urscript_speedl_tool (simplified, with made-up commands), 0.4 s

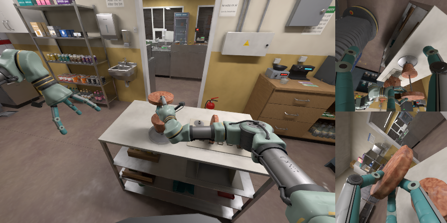R -29 351 588, -26 -4 97, 10 99 7, 16, tips 0 -25 145, -2 9 143, -11 8 142. L -374 317 411, 37 93 1, -63 25 73, 142, tips 0 82 147, 71 -41 147, -71 -41 147. Base. Camera 649, 0 57 82, 100 0 0

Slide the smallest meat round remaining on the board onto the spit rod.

right: speedl(in_tool([-0.018, 0.141, -0.003, -0.09, 0.00, 0.00]), a=5)
right: rq_move(209)
right: set_thumb([0.000, 0.000, 0.000])
right: set_index([0.000, 0.000, 0.000])
right: set_middle([0.000, 0.000, 0.000])
left: speedl(in_tool([0.000, 0.000, 0.000, 0.00, 0.00, 0.00]), a=5)
left: rq_move(0)
left: set_thumb([0.000, 0.000, 0.000])
left: set_index([0.000, 0.000, 0.000])
left: set_middle([0.000, 0.000, 0.000])
set_base([0.000, 0.000, 0.000])
